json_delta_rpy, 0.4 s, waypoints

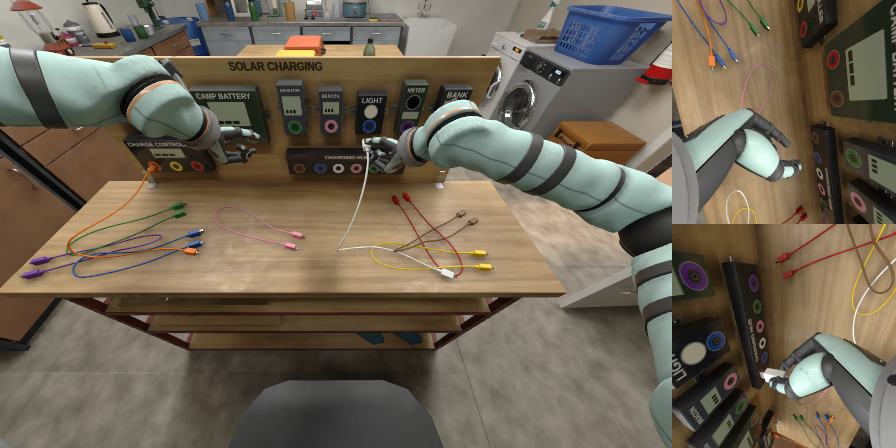R 589 -70 237, 74 67 -3, 3 -7 -100, 0, tips 13 30 104, 13 49 105, 6 38 53. L 577 176 249, 71 -62 -33, 1 -47 88, 13, tips 12 -22 104, 13 -57 105, 6 -37 62. Base. Head 0 42. Camera 143 0 503, 64 0 -76, 0 -100 0

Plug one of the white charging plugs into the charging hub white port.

{"right": {"position": {"x": 28.9, "y": 55.7, "z": -128.2}, "rotation": {"roll": 3.1, "pitch": 4.1, "yaw": -3.7}, "thumb": {"thumb_x": 4.0, "thumb_y": 24.1, "thumb_z": -11.1}, "index": {"index_x": 4.9, "index_y": -23.5, "index_z": -11.8}, "middle": {"middle_x": 0.0, "middle_y": -0.5, "middle_z": 0.6}}, "left": {"position": {"x": 39.8, "y": -100.0, "z": -83.7}, "rotation": {"roll": -12.9, "pitch": -0.2, "yaw": -0.1}, "thumb": {"thumb_x": 0.2, "thumb_y": -0.4, "thumb_z": 0.0}, "index": {"index_x": -0.1, "index_y": -0.1, "index_z": 0.0}, "middle": {"middle_x": 0.0, "middle_y": 0.0, "middle_z": 0.1}}}
